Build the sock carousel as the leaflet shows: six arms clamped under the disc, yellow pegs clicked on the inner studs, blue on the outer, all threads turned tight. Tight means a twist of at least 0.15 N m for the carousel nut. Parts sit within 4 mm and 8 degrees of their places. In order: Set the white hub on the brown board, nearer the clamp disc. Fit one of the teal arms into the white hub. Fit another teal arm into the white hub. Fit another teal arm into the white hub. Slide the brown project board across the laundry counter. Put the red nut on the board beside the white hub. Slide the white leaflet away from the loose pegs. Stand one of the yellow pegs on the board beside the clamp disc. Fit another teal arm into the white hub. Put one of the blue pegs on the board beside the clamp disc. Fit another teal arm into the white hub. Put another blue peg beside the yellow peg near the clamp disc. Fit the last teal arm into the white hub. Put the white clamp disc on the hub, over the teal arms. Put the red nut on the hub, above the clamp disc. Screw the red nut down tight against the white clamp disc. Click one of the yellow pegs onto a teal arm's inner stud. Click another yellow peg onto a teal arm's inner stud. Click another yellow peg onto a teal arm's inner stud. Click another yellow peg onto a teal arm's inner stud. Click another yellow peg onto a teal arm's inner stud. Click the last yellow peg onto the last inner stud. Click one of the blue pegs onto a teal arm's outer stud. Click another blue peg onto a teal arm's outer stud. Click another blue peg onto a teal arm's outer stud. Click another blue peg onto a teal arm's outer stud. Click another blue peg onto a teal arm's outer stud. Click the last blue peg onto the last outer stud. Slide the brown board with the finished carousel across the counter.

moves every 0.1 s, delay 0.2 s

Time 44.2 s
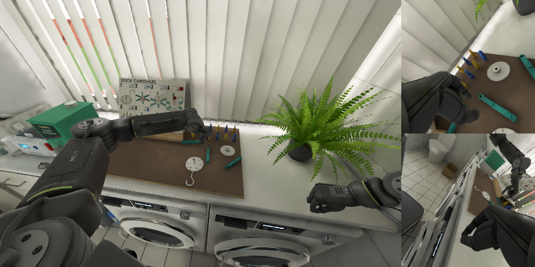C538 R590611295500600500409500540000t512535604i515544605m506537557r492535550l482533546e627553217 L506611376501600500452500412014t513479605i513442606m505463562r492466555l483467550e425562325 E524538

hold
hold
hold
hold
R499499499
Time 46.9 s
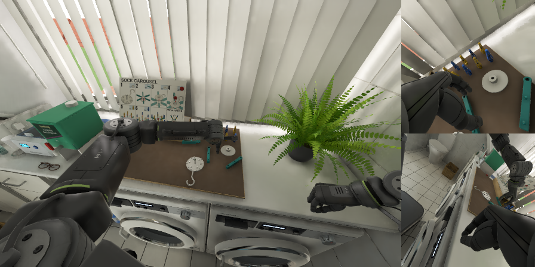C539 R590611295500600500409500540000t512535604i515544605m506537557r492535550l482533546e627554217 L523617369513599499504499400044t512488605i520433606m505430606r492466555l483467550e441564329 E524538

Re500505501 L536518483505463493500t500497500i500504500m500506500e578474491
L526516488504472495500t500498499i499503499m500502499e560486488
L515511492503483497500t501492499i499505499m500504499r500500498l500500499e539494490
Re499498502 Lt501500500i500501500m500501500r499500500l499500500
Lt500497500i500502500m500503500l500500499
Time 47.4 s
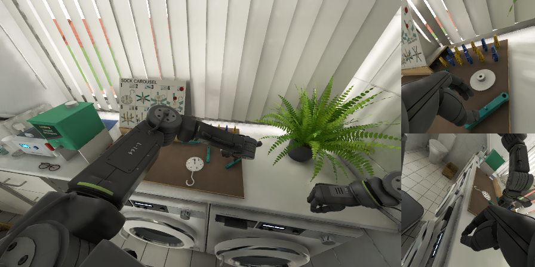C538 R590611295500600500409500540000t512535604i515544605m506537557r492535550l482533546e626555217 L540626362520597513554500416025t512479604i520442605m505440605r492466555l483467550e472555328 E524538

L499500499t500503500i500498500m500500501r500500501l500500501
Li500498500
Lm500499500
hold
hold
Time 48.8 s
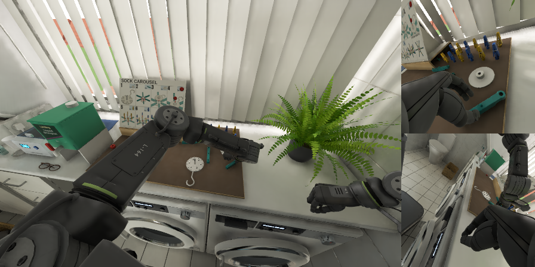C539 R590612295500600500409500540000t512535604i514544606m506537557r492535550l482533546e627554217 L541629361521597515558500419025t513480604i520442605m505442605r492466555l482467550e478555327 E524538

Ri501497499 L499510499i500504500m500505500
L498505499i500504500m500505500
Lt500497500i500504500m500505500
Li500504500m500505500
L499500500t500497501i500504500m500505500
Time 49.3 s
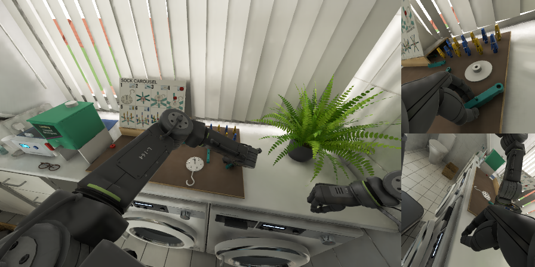C539 R590611295500600500409500540000t512535604i515544606m506537557r492535550l482533546e627554217 L541635361521597515558500419017t513476604i520446605m505447605r492466555l482467550e479557326 E524538

Lt500502500i500505500m500501499
Li500505500m500500499
L499500499t500494499i500501500m500503499
Lt501484496i499504498m499507498r500500498l500500498
L498495499t502477492i498507496m499510495l501500498
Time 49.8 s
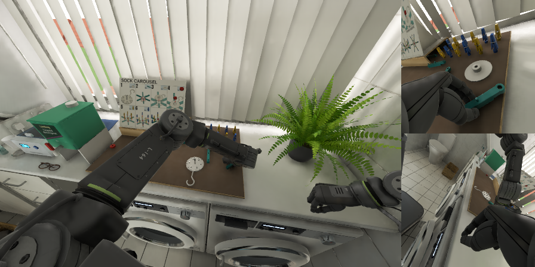C539 R590611295500600500409500540000t512535604i515544606m506537557r492535550l482533546e627554217 L541635362521597515558500419013t513477604i520452606m506451605r492466555l482467550e480557326 E524538

L497487500500501500500t502476491i498510495m499512494r500500497
L491480503500506500500t502478492l501500498
L481478507500516500500r500500498
L467480514500528500500i498510496r500500498l500500498e447474511
L453485519500542500500t502478491r500500498l500500498e420483511
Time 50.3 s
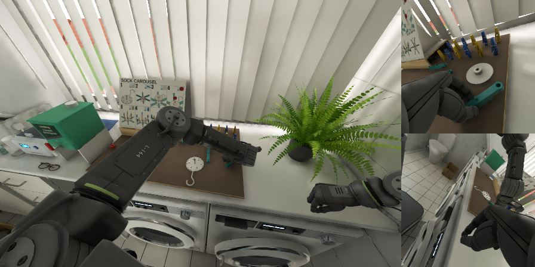C539 R590611295500600500409500540000t512535604i515544606m506537557r492535550l482533546e626554217 L540632362522597514555500417009t513473604i520452605m505452605r492466552l483467547e478555327 E524538

L442489522500551500500e402491505
L437493523500557499500r500500498l500499498e397504497
L440496522500555499500e409507489
L449497519500547499500e434504487
L458498516501538499500r500499499l500499499e460495489
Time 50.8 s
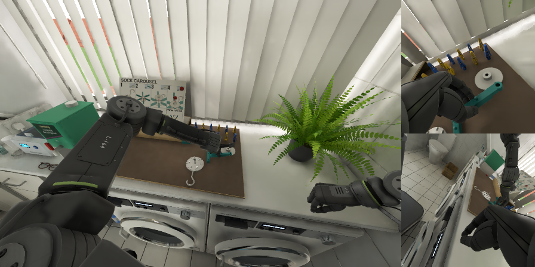C539 R590611295500600500409500540000t512535604i515544606m506537557r492535550l482533546e627554217 L521627370525597498496499400008t513473604i519452605m505452605r492467549l482467545e447549330 E524538

L464498515501533499500e477491492
L467498515501530499500e480501493
L468498516501529499500t501479492r499499499l500499499e478520493
Re501500502 L468497515501530499500e477537492
L468498513501531499500e483542493
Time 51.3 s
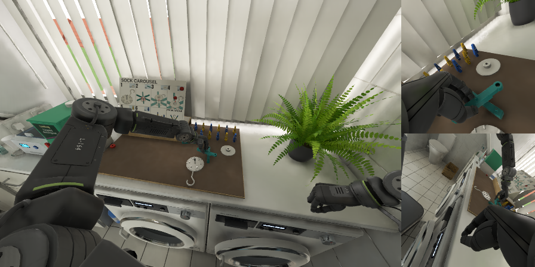C539 R590611295500600500409500540000t512535604i515544606m506537557r492535550l482533546e627554217 L504627376521597485446498416008t513473604i519452605m505452605r492466548l482465543e428548326 E524538

L465500513500533498500e493540495
L462504514500537498500
L465509512500534498500
L475515508500526498500
L486515503501516499500
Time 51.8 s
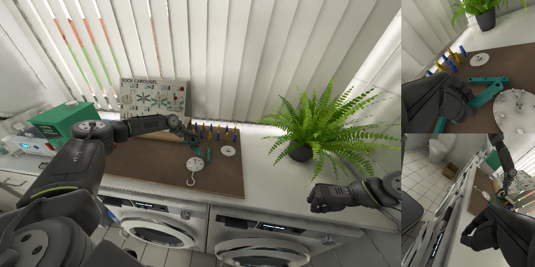C539 R590611295500600500409500540000t512535604i515544606m506537557r492535550l482533546e627555217 L490628382512597477414499448009t513473604i519452605m505452605r491465547l482465543e423563323 E524538

hold
L497504499
hold
L499500499500500500500
hold
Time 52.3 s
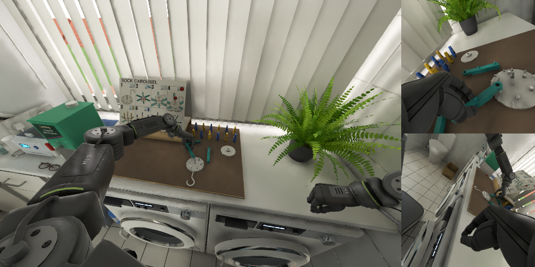C539 R590611295500600500409500540000t512535604i515544606m506537557r492535550l482533546e627555217 L485632384509596475406500465009t513473604i519452605m505452605r491465547l482465543e428569324 E524538

hold
L501499499
L502500499501503500500t500479492m499512494r500499499
L504500498502506500500
L504500498502506500500
L502500499
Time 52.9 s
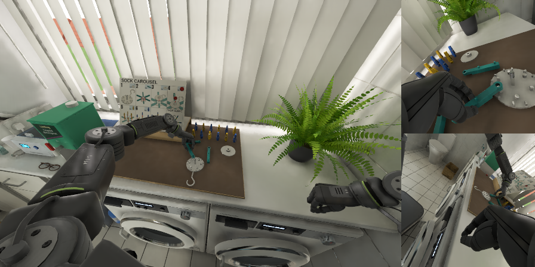C539 R590611295500600500409500540000t512535604i515544606m506537557r492535550l482533546e627555217 L485632384509596475406500466009t513473604i519452605m505452605r491465547l482465543e428570325 E524538

L500502499
L500504499
L500506499
L500506499
L500507499
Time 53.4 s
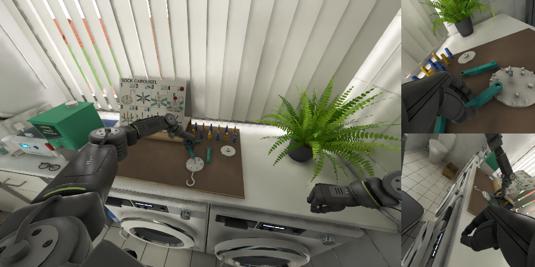C539 R590611295500600500409500540000t512535604i515544606m506537557r492535550l482533546e627555217 L486633384508597476404501471009t513473604i519452605m505452605r491464547l482465543e430570325 E524538

L499507498
L499505498
L500499499t500479492i499509497
L500496500
hold
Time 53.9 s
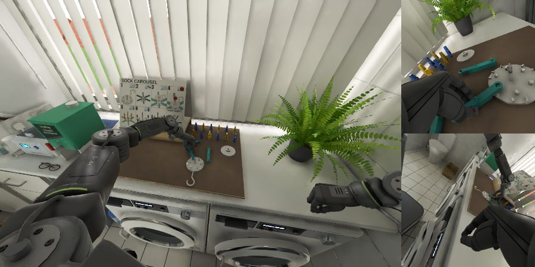C538 R590611295500600500409500540000t512535604i515544606m506537557r492535550l482533546e627555217 L486636384508597476404501471009t513473604i519452605m505452605r491464547l482465543e431572325 E524538

hold
hold
hold
Lt500485495i499507498m500509496
Lt500495499i500502499m500503499
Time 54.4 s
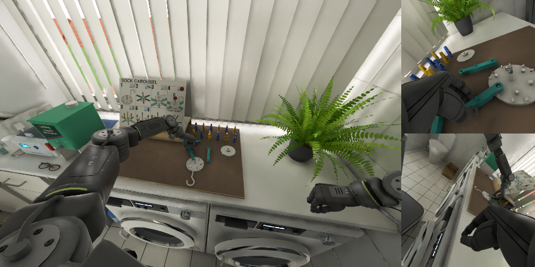C539 R590611295500600500409500540000t512535604i515544606m506537557r492535550l482533546e627555217 L486635384508597477404501471009t513473604i520452605m505452605r491464547l482465543e431572325 E524538

Lt500501500i500499500m500499500
L499499498t500501500i500498500
Lt500501500i500498500m500498500
Lt500502500i500498500m500498500
Ri500496499 Lt500506500i500494500m500492500r500500501l500500501
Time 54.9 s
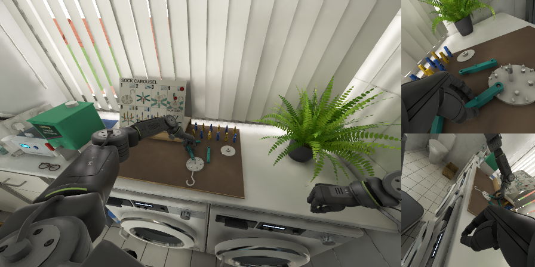C539 R590611295500600500409500540000t512535604i515544606m506537557r492535550l482533546e627555217 L486635384508597477404501471013t513476605i520450605m505451606r491464547l482465543e431572325 E524538

Lt500505500i500493500m500492500r500501503l500501503
Lt500502500r500502506l501503504
Lr500500504l500501503
Lr500500502
Lr500500502l500500501
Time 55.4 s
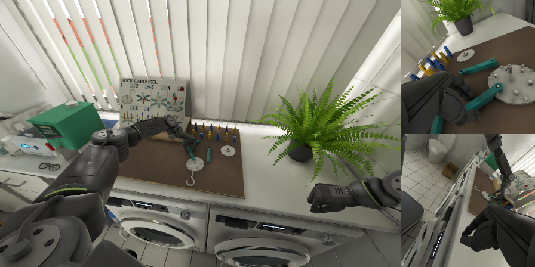C539 R590611295500600500409500540000t512535604i514544606m506537557r492535550l482533546e627555217 L486635384508597477404501471025t513480605i520442605m505442606r492466551l482467546e431572325 E524538

L500497499l500500502
L502488498501501500500
L506478496502503501500r500500502
L518473491505508501500l501500501
L532473486509514502500
L548481479513521502500
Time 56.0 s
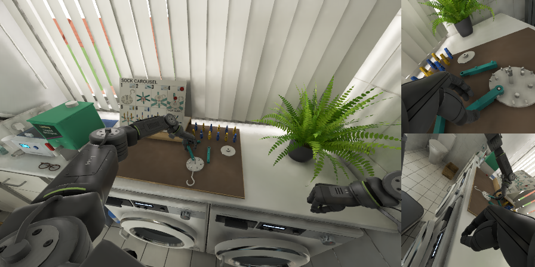C539 R590611295500600500409500540000t512535604i514544606m506537557r492535550l482533546e627555217 L487632384507597477404501472025t513480605i520442605m505442606r492466554l481466548e430570325 E524538

L558488476516525502500e522492508
L555498476515523501500l500501501e523496507
L543503481512518501500
L525505488507511500500
Ri501497499 L511503493504506500500
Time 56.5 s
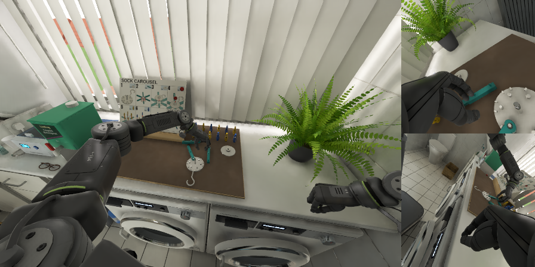C539 R590611295500600500409500540000t512535604i514544606m506537557r492535550l482533546e627555217 L504626377500600493400500499025t513480605i520442605m505442606r492466555l482467549e434566327 E524538

L503501497
hold
hold
hold
hold
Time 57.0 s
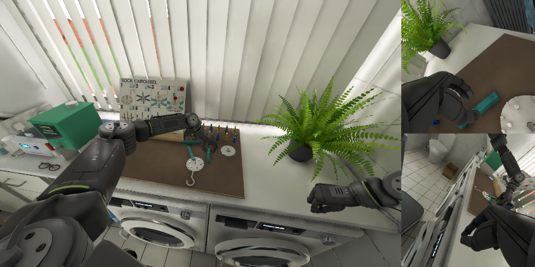C539 R590611295500600500409500540000t512535604i515544606m506537557r492535550l482533546e627555217 L511627375500600500400500509025t513480605i520442605m505442606r492466555l482467550e437566328 E524538

L500508499
L500516500499499499500
L500522500
L500522500t500496500i500503500m500504500
L499517499t500494500i500505500m500506500
L499510499t500494500i500505500m500506500
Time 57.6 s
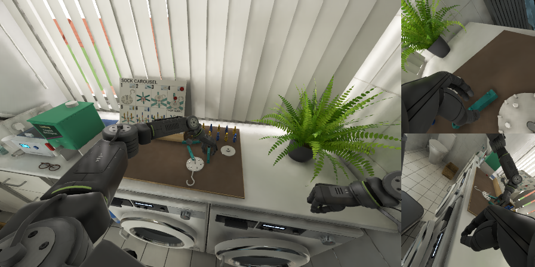C539 R590611295500600500409500540000t512535604i515544606m506537557r492535550l482533546e627555217 L511632375500600499400501508025t513480605i520442605m505442606r492466555l482467550e438569328 E524538

L499505498t500494500i500505500m500506500
Lt500495500i500505500m500506500
Lt500498500i500505500m500502500
Lt500497499i500501500m500503499
Lt501489496i499504498m500506497r500500499l500500499
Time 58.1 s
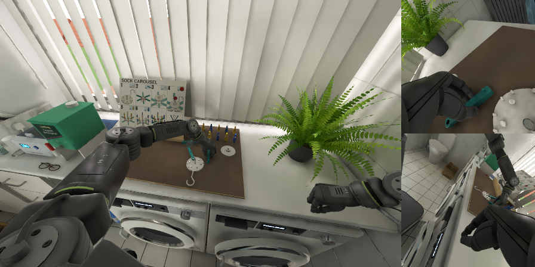C539 R590611295500600500409500540000t512535604i515544606m506537557r492535550l482533546e627555217 L511636375501600499400501508011t513473605i520449606m505449607r492466555l482467550e439572327 E524538

Lt502480493i498508497m499510495r500500497l501500498
Lt503476490i498511496m499512494
Ll501499498
L500495499r500500498l501500498
L499487497t502478491m499512494r500500498l500500498
L496480489501496500500r500500498l500500498
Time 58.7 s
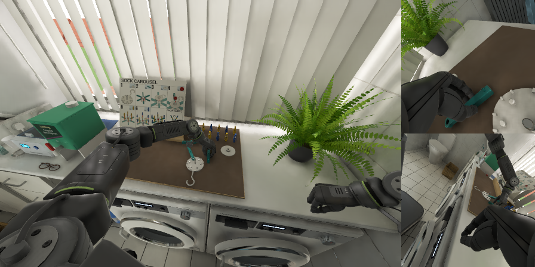C539 R590611295500600500409500540000t512535604i515544606m506537557r492535550l482533546e627555217 L511636375500600499400501508009t513471604i520450605m505450606r492466552l483467547e439572327 E524538

L492478476501491500500e469479496
L486480458500485501500r500500498l500500498
L480486439500478501500
L478492429499475500500
L479498427499475498500r500499498l500499499
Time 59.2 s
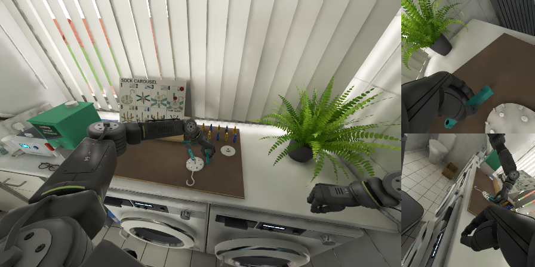C539 R590611295500600500409500540000t512535604i515544606m506537557r492535550l482533546e627555217 L508629367499600501400499496009t513471604i520450605m505450606r492466549l482467545e430565326 E524538

L484504439498480498500
L490511457499486498500
L495513475499492499500
hold
hold
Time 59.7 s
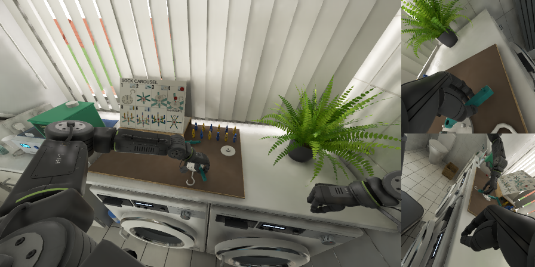C538 R590611295500600500409500540000t512535604i515544606m506537557r492535550l482533546e627555217 L502630343500600500405500468009t513471604i520450605m505450606r492465547l482466543e412560318 E524538

hold
L499500498
hold
L499500499
L498501499500501499500
L498502499
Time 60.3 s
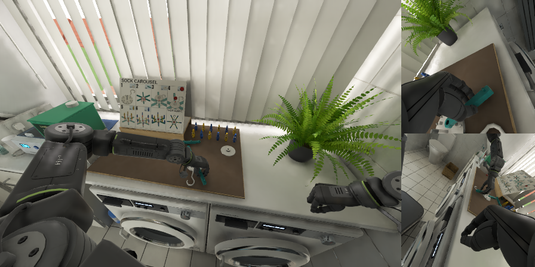C539 R590611295500600500409500540000t512535604i515544606m506537557r492535550l482533546e627555217 L501632341500600500406500466009t513471604i520450605m505450606r492465547l482466543e411561317 E524538

L498501499500501498500
L498501499
L499502499
L499505499
L500506499
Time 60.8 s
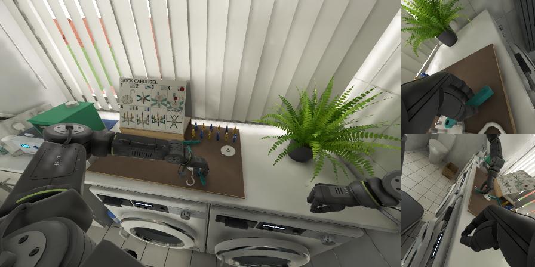C539 R590611295500600500409500540000t512535604i515544606m506537557r492535550l482533546e627555217 L501633341502600500406502467009t513471604i520450605m505450606r492465547l482466543e411561317 E524538

L500507499e505501503
L500507499e505501503
L500507499e505501503
L499506499i498512495r500499499l500499499
hold
